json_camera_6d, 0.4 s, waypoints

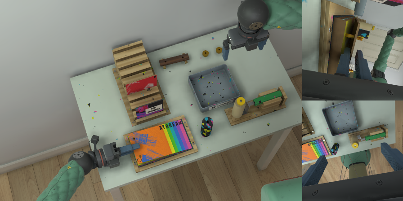R 293 -158 1535, 4 41 91, 95 -29 9, 110. L -54 170 1744, 94 -26 23, 9 -45 -89, 12. Base. Camera 1708, -4 -41 -91
{"right": {"position": [0.293, -0.158, 1.535], "rotation": [-0.296, -0.867, 0.401, 0.954, -0.286, 0.088], "gripper": 0.110}, "left": {"position": [-0.054, 0.170, 1.744], "rotation": [-0.330, -0.856, 0.398, 0.092, -0.449, -0.889], "gripper": 0.012}, "base": [0.000, 0.000, 0.000]}

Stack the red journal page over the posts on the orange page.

{"right": {"position": [0.293, -0.158, 1.535], "rotation": [-0.297, -0.867, 0.401, 0.954, -0.285, 0.089], "gripper": 0.110}, "left": {"position": [-0.101, 0.176, 1.739], "rotation": [-0.324, -0.886, 0.331, 0.108, -0.382, -0.918], "gripper": 0.016}, "base": [0.000, 0.000, 0.000]}
